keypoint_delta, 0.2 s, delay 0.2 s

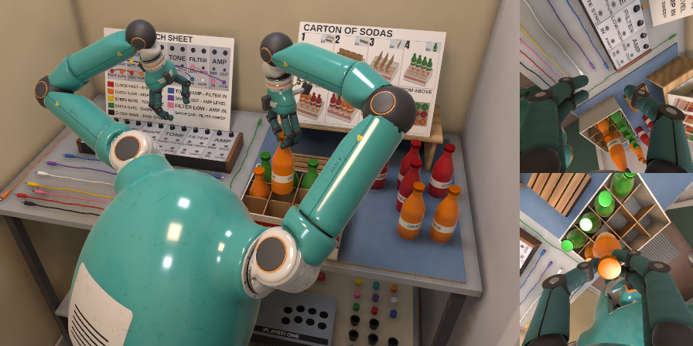R 44 669 953, 7 100 0, 52 -4 -85, 12, tips 0 -14 144, 12 16 146, -12 15 145. L -242 677 1129, 21 96 19, 69 -28 67, 49, tips 0 34 145, 12 -32 147, -12 -33 146. Base. Camera 955, -1 63 78, 100 2 0

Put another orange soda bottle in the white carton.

R505514502506500490493501511t500525486i500476489m500480491 L500500500503499503497502497t500500500i500500500m500500500
